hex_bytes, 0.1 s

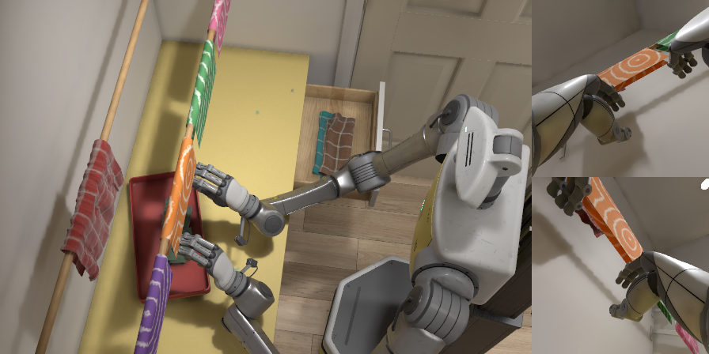R -186 1437 759, -91 -2 41, -1 -100 -9, 44, tips 14 21 134, 25 81 135, 6 81 135, -11 82 132. L -202 1434 579, -93 -4 36, -7 100 -7, 44, tips 14 -21 134, 25 -80 135, 6 -80 135, -12 -81 132. Base. Camera 2441, 0 88 47, 100 0 0

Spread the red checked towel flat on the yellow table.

80080080080080080093A80080080080080080080080080080080080080080080080080080094280080080080080080080080080080080080086C9587EA
